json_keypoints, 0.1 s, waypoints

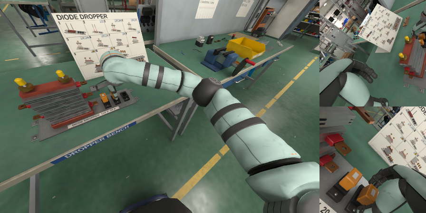R 632 40 49, 0 2 -100, 96 28 0, 46, tips 13 10 105, 20 69 105, 5 68 105. L 466 371 321, 0 0 -100, -98 20 0, 42, tips 13 -12 104, 20 -66 105, 5 -67 105. Base. Camera 234 -25 398, 60 -26 -76, -29 -95 9
{"right": {"points": [632.1, 37.7, 168.8, 600.5, 30.6, 48.7, 663.7, 48.8, 48.9], "thumb": [12.6, 9.9, 104.7], "index": [19.6, 68.5, 105.3], "middle": [5.2, 68.1, 105.3]}, "left": {"points": [465.6, 371.0, 441.0, 435.5, 377.2, 320.9, 496.4, 364.6, 321.1], "thumb": [12.9, -11.7, 104.1], "index": [20.2, -66.4, 105.2], "middle": [5.3, -66.6, 105.0]}, "base": [0.0, 0.0, 0.000]}

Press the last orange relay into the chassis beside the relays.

{"right": {"points": [632.0, 36.1, 185.9, 600.1, 28.9, 65.8, 663.8, 47.3, 66.0], "thumb": [11.7, 10.5, 104.2], "index": [19.5, 69.4, 105.3], "middle": [4.6, 69.6, 105.1]}, "left": {"points": [465.0, 371.7, 441.3, 435.0, 376.8, 321.1, 496.2, 364.7, 321.5], "thumb": [12.6, -11.3, 104.3], "index": [20.2, -66.3, 105.1], "middle": [4.7, -66.9, 104.9]}, "base": [-0.9, -0.3, 0.000]}
